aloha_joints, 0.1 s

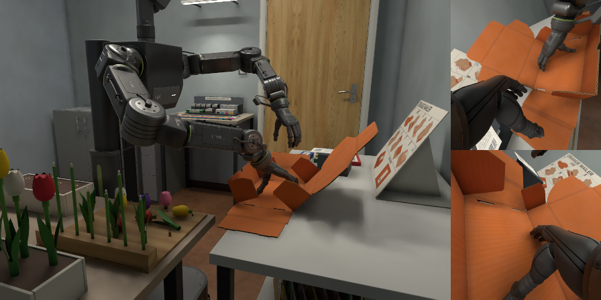R joints 54 42 -77 90 53 -40 16, 558 -129 54, 3 1 -100, 79 61 3, 81, tips 13 -26 94, 18 103 95, 3 104 97, -11 104 94, -24 99 77. L joints 99 32 -116 98 77 -41 35, 546 63 179, -8 7 -99, -77 63 11, 71, tips 13 3 104, 18 -81 106, 4 -81 105, -10 -81 102, -23 -82 89. Torso joints 731. Base. Camera 723 -1075 413, -32 92 -23, 95 33 0
[1.733, 0.557, -2.027, 1.706, 1.345, -0.712, 0.605, 0.88, 0.013, 0.003, 0.104, 0.018, -0.081, 0.106, 0.004, -0.081, 0.105, -0.010, -0.081, 0.102, -0.023, -0.082, 0.089, 0.943, 0.728, -1.350, 1.571, 0.922, -0.707, 0.279, 1.00, 0.013, -0.026, 0.094, 0.018, 0.103, 0.095, 0.003, 0.104, 0.097, -0.011, 0.104, 0.094, -0.024, 0.099, 0.077, 0.731, 0.000, 0.000, 0.000]

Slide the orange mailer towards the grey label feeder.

[1.732, 0.556, -2.027, 1.704, 1.346, -0.711, 0.603, 0.88, 0.013, 0.002, 0.104, 0.018, -0.081, 0.106, 0.004, -0.081, 0.105, -0.010, -0.081, 0.102, -0.023, -0.082, 0.089, 0.932, 0.687, -1.349, 1.583, 0.844, -0.747, 0.382, 1.00, 0.015, -0.026, 0.094, 0.018, 0.103, 0.096, 0.004, 0.102, 0.098, -0.011, 0.104, 0.093, -0.024, 0.101, 0.075, 0.731, 0.000, 0.000, 0.000]
